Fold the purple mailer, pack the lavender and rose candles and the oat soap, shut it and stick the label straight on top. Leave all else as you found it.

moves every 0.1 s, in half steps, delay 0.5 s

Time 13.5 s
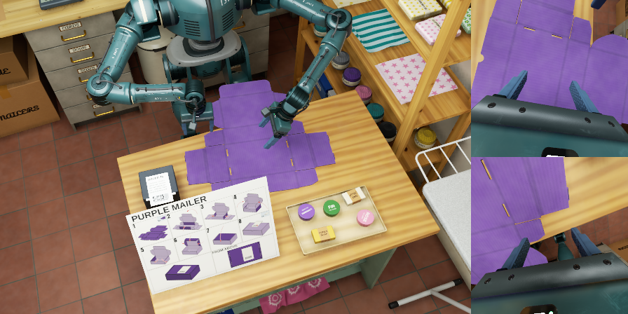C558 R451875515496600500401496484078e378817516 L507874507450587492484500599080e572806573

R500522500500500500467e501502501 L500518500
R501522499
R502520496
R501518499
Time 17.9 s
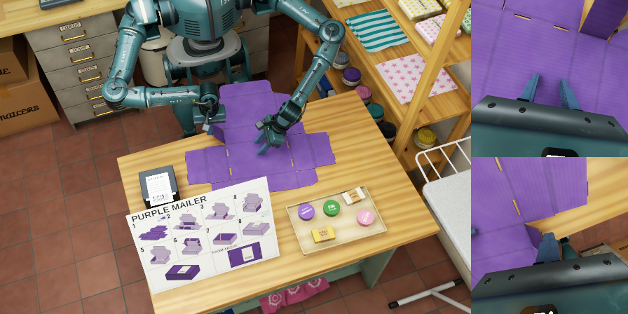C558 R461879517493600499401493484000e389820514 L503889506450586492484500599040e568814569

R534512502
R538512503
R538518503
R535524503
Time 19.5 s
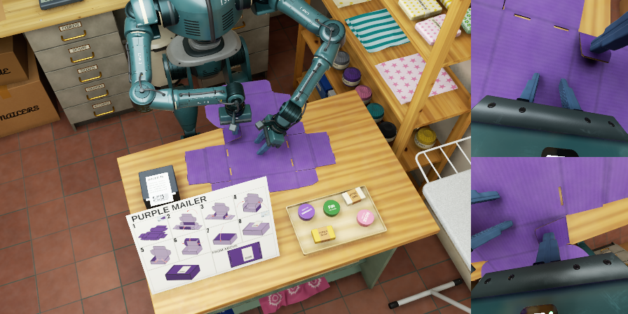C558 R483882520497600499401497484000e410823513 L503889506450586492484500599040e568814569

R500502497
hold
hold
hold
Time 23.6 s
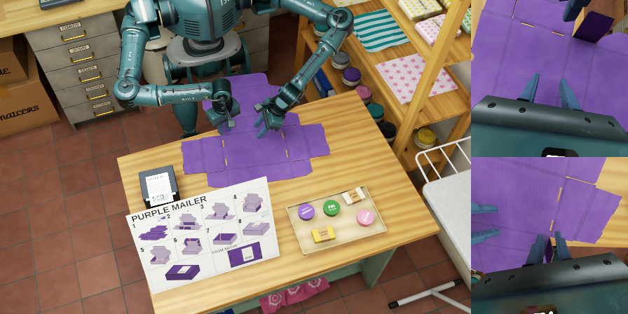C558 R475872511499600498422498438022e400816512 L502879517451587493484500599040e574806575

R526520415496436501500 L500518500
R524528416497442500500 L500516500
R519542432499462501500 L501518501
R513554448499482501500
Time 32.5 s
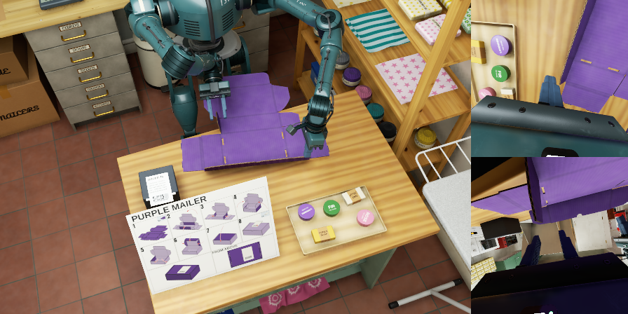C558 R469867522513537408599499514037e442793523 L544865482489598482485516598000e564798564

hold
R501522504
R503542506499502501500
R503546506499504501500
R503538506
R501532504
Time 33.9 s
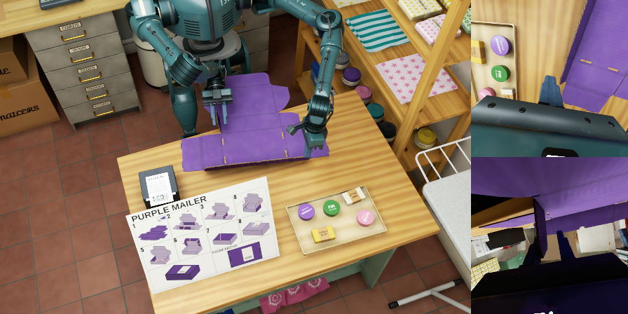C558 R469879524510537408599500511025e447805525 L544865482489598482485516598000e564798564

hold
R500498500
R500498497503500500500
R500500492517500501500
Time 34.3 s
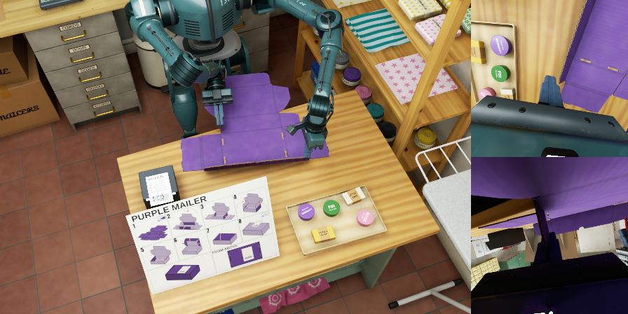C558 R470879524510537408599500511003e447805525 L544865482489598482485516598000e564798564

R502502485532500503500
R502502482539500505500
R501502480541500504500
R502504482541500504500
R501508483541500504500
R501510483542500505500
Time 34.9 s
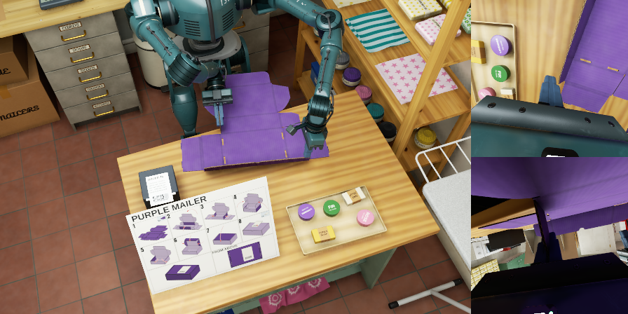C558 R470879524510542410599500511003e444803523 L544865482489598482485516598000e564798564

R502510482542500505500
R501510483541500504500
R501512483541500504500
R501514486542500505500
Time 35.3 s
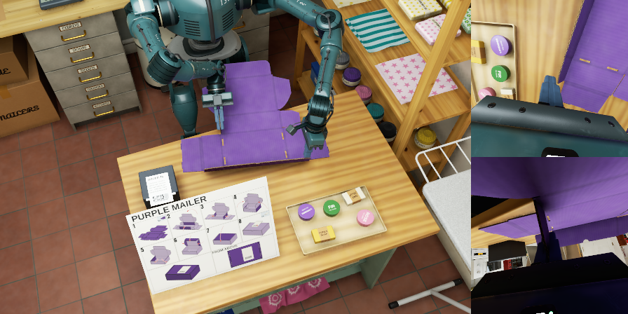C558 R470879519508567426599500511003e429792517 L544865482489598482485516598000e564798564

R502514487541500504500
R501516489541500504500
R501518489542500505500
R499518490541500506500
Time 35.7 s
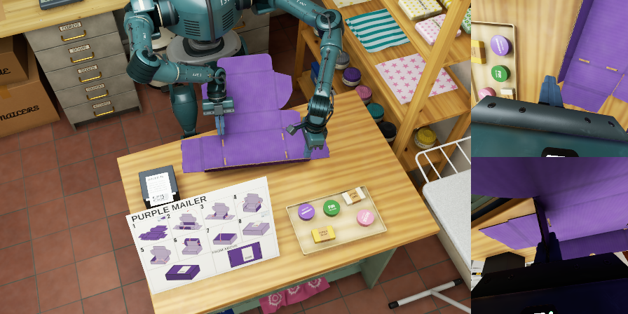C558 R470881516506586450599500512003e415788514 L544865482489598482485516598000e564798564

R500518492539500505500
R499520493539500505500
R497522494539500505500
R499522496539500505500e513548496
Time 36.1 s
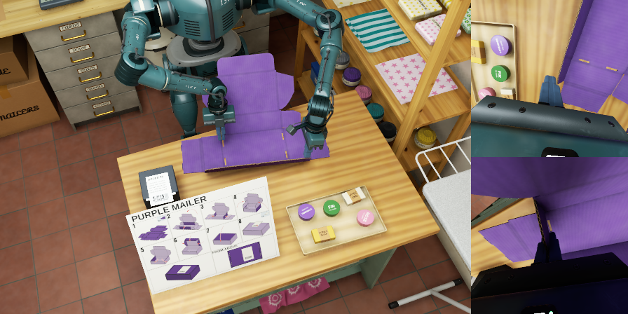C558 R471884513503598479599499511003e406790512 L544865482489598482485516598000e564798564

R500524497535500503500e524544500
R499524499521498503500
R500522500
R500522500
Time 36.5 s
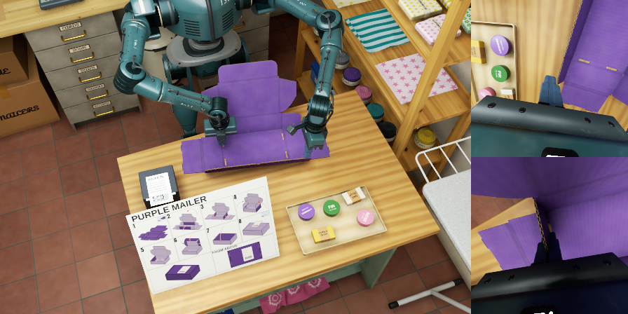C558 R471887511499600510599500511003e404799511 L544865482489598482485516598000e564798564

hold
R499522501497500500500
hold
hold
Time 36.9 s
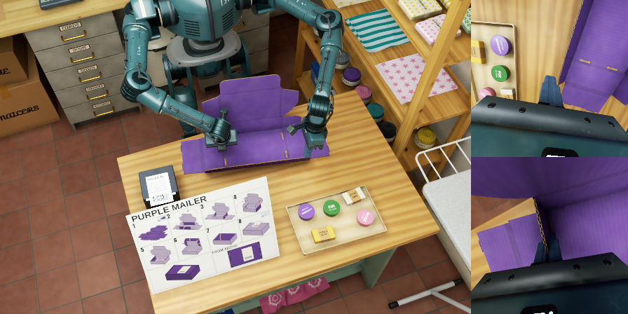C558 R471890510497594535599500511003e408808511 L544865482489598482485516598000e564798564

L498528486
L497552476500502500500
L498560480
L501554489
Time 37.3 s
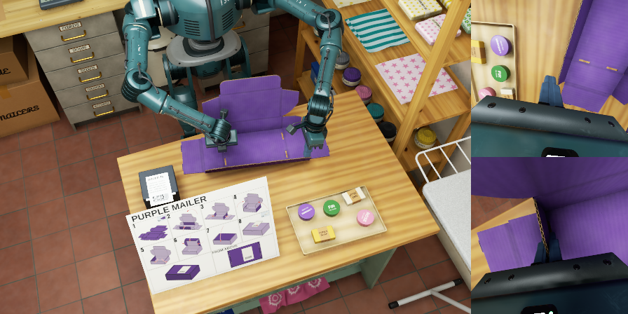C558 R471890510496594535599500511003e408808511 L544865482489598482485516598000e564798564

L500546494
L500538500501500499500e493514495
L499532520508500500500e500504500
L499528541515502502500
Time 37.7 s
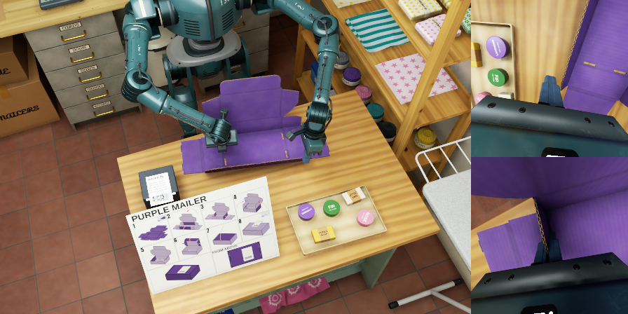C558 R471890510496594535599500511003e408808511 L543872479488598482486516598000e561802562

L502526552518502502500
L500524554518500502500
L496510549508500500500
L489496545497500500500
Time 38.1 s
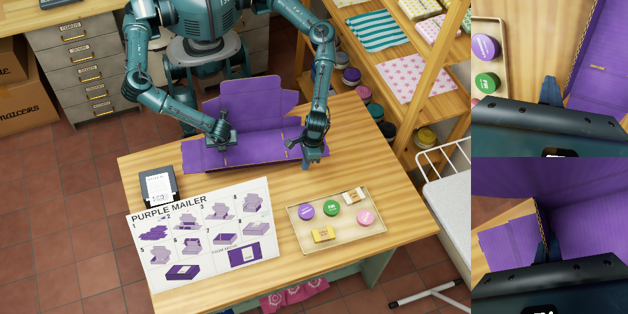C558 R471890510497594535599500511003e408808511 L543881479489598484486515598000e559807560

Re500510500 L478486541493500498500e535468533
R497522500 L468486537493500495500
L456488526495500494500
L447492516495500494500
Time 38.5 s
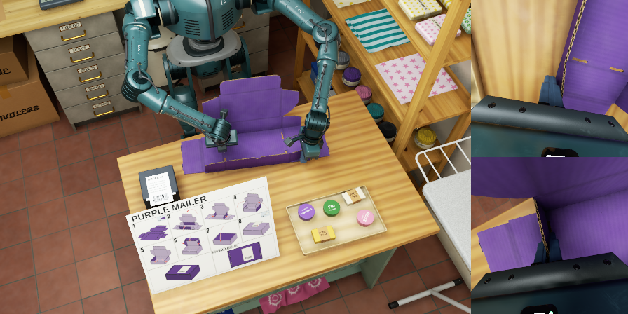C558 R471890510496594535599500511003e408808511 L542886491487599495486503599000e562808562

L447498504495500494500
L452502495497500494500
L454504482499500493500e465492467
L456506472499500493500e457496461
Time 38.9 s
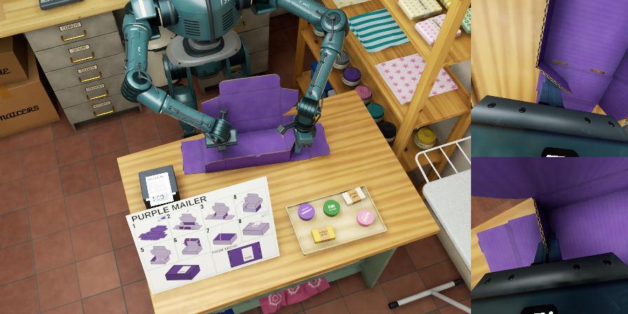C558 R471890510497594535599499511003e408808511 L537883500491599490486509599000e569802569

L467510463499500496500e458504465
L476514462e463512471
L489510473500500500500e480514483
L496496490
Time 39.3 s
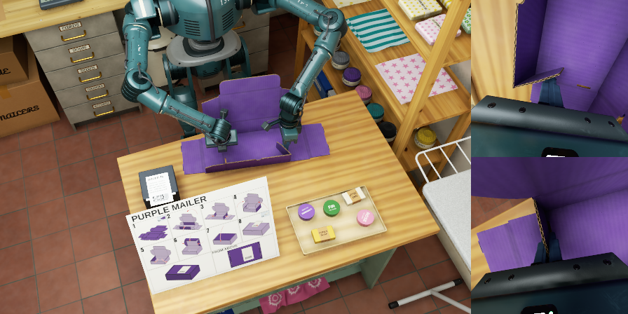C558 R471890510497594535599499511003e408808511 L526882500496599487486513598000e567800567

L509456510
L520416525
L539410535503500506500e548450548
L556426541505500509500e554464557
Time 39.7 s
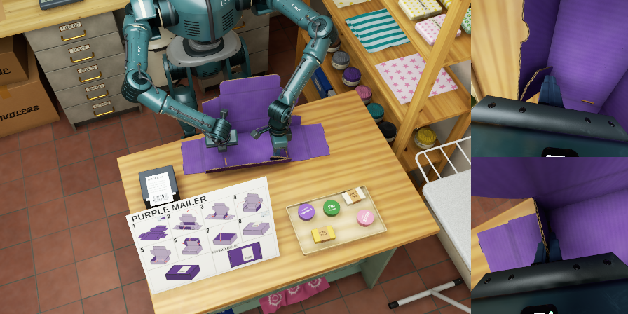C558 R471890510497594535599499511003e408808511 L519884493499599486487514598000e558800559

L579460542509500510500e558486564
L597492545511500512500e557506567
L605508545512500513500e552518564
L598510549511502515500e545520562
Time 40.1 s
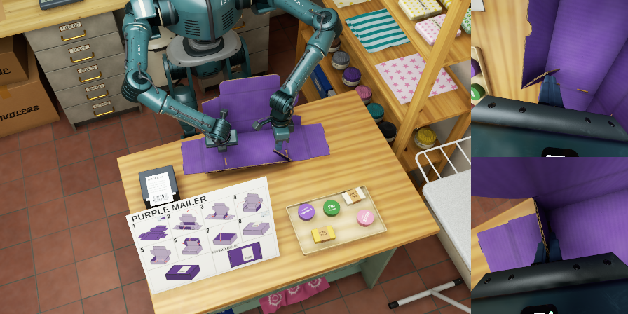C558 R471890510497594535599499511003e408808511 L522872497499599486487514598000e561795562

L567514566508502517500
L534520585505500517500
L501524599502500517500
L472528601499500520500
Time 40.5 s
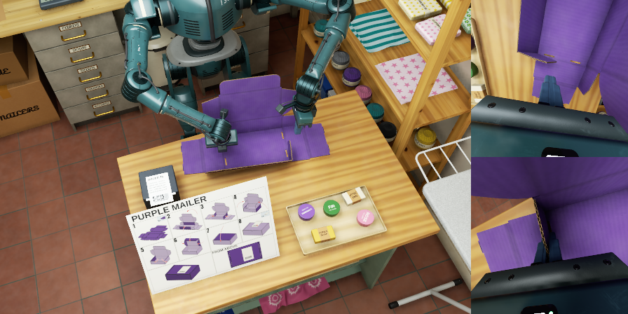C558 R471890510497594535599499511003e408808511 L540864507490599492486507599000e573791576

L452540584497500527500e521524578
L440554559498500534500
L431570522498500540500
L433574488497500538500
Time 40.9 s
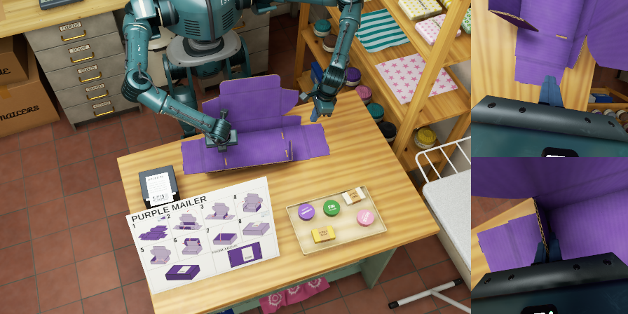C558 R471890510497594535599499511003e408808511 L552868524477597496487501599000e584796593

L472548460502502523500
L511518447508502506500
L520502444516504497500e478496428
L507502448525508491500
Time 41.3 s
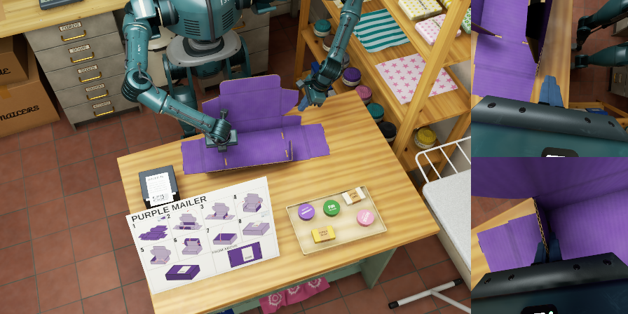C558 R471890510497594535599499511003e408808511 L541878540456590494487500599000e589802610

L491498446526508487500
L479500449525506486500
L465500456522506483500
L455502465519506483500
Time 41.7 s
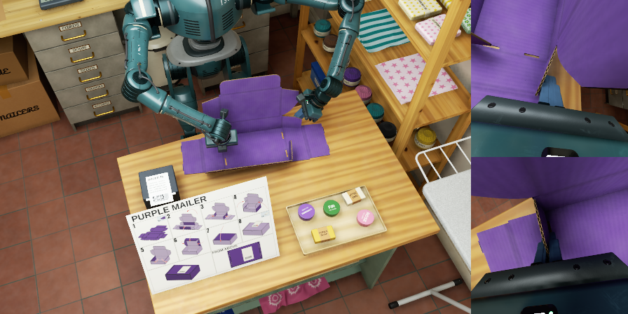C558 R471890510497594535599499511003e408808511 L537886532444583497488495599000e587809601

L452502476517506480500
L455502489514506479500e452486447
L455502500511506479500e461478463
L455502513510504481500e468484470
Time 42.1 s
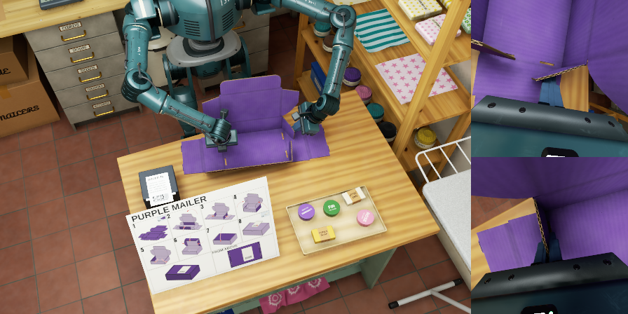C558 R471890510497594535599500511003e408808511 L534885522452586517493477597000e578808581

L459502523506502489500e485488486
L466504531e500490500
L481502520
L497494503500500500540
